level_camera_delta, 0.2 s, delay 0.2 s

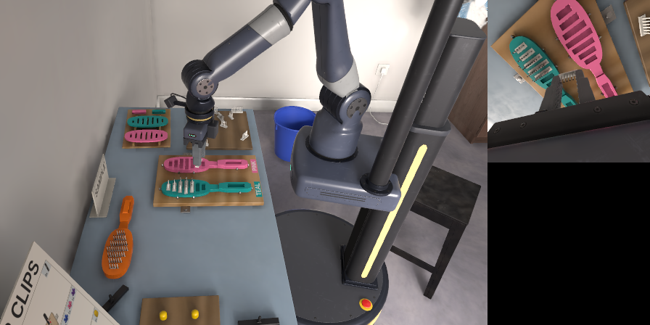R -68 637 792, 0 100 1, 20 0 98, 25. Base. Camera 717, 5 63 77, 100 -8 0

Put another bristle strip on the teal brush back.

R503519447500467499475 B500500500
